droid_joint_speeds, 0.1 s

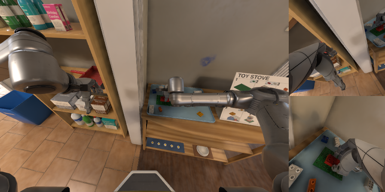R joints 62 53 -76 123 34 -84 96, 619 -153 50, 0 1 -100, 99 -15 0, 25, tips 15 29 134, 27 70 135, 8 70 135, -11 47 60. L joints 59 75 -28 140 -106 98 -108, 433 225 230, 0 0 -100, -100 0 0, 104, tips 9 10 133, 25 -112 135, 6 -113 135, -11 -113 131. Torso joints 616. Base. Camera 137 1 557, 70 0 -71, 0 -100 0

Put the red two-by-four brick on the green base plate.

[0.00, 0.00, 0.00, 0.00, 0.00, 0.00, 0.00, 0.90, 0.000, 0.000, 0.000, 0.000, 0.000, 0.000, 0.000, 0.000, 0.000, 0.000, 0.000, 0.000, 0.00, 0.00, 0.00, 0.00, 0.00, 0.00, 0.00, 0.00, 0.000, 0.000, 0.000, 0.000, 0.000, 0.000, 0.000, 0.000, 0.000, 0.000, 0.000, 0.000, 0.000, 0.000, 0.000, 0.00]
